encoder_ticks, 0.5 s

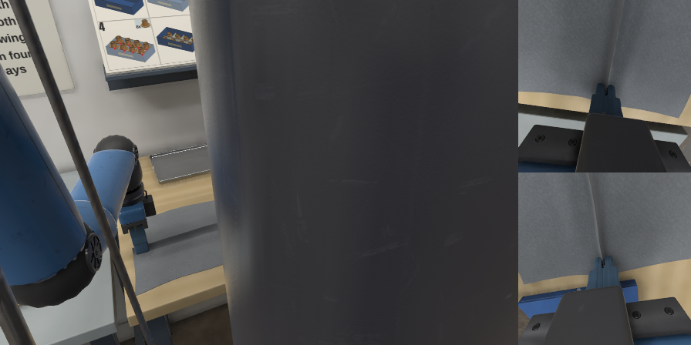R joints -12 6 87 0 -93 -78, 463 -132 14, 0 0 -100, 100 0 0, 2. L joints -14 6 87 0 -93 -76, 461 123 14, 0 0 -100, -100 0 0, 2. Torso joints 802. Base. Camera -201 89 500, 83 -32 -47, -38 -92 -5
1908,2113,3038,2047,993,1163,2,1893,2115,3036,2049,994,1181,2,802,0,0,2048

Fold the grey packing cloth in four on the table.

1908,2110,3099,2047,936,1162,0,1894,2114,3096,2050,934,1180,1,802,0,0,2048
